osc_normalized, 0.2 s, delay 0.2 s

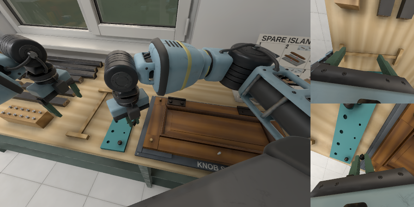R 445 -16 83, 1 0 -100, 22 -98 0, 14. L 594 212 94, 1 0 -100, 82 -58 0, 95. Base. Head -17 49. Camera 205 -23 440, 63 -20 -75, -30 -96 0

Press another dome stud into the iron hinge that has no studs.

[-0.048, -0.370, 0.012, -0.003, -0.004, -0.148, 0.99, 0.000, 0.000, 0.000, 0.000, 0.000, 0.000, -0.72, 0.000, 0.000, 0.000, 0.000, 0.000]
